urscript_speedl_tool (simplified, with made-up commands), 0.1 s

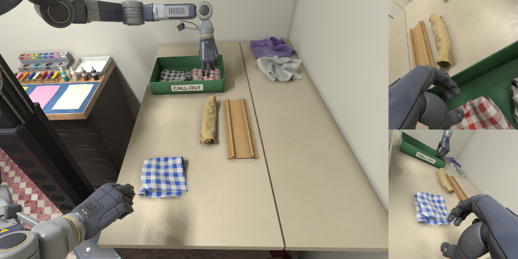R -214 518 280, 13 93 34, 55 -35 76, 38, tips 15 20 124, 24 73 126, 7 73 125, -10 40 66, -21 39 60. L 11 557 944, -2 98 20, -9 -20 98, 22, tips 15 -28 124, 24 -66 125, 6 -66 125, -10 -41 65, -22 -39 60. Base. Camera 641, -5 70 72, 100 7 0

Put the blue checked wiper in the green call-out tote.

right: speedl(in_tool([0.000, 0.000, 0.000, 0.00, 0.00, 0.00]), a=5)
right: rq_move(154)
right: set_thumb([0.000, 0.000, 0.000])
right: set_index([0.000, 0.000, 0.000])
right: set_middle([0.000, 0.000, 0.000])
right: set_ring([0.000, 0.000, 0.000])
right: set_little([0.000, 0.000, 0.000])
left: speedl(in_tool([0.003, -0.005, -0.029, 0.05, -0.08, -0.01]), a=5)
left: rq_move(196)
left: set_thumb([0.000, 0.000, 0.000])
left: set_index([0.000, 0.000, 0.000])
left: set_middle([0.000, 0.000, 0.000])
left: set_ring([0.000, 0.000, 0.000])
left: set_little([0.000, 0.000, 0.000])
set_base([0.000, 0.000, 0.00])
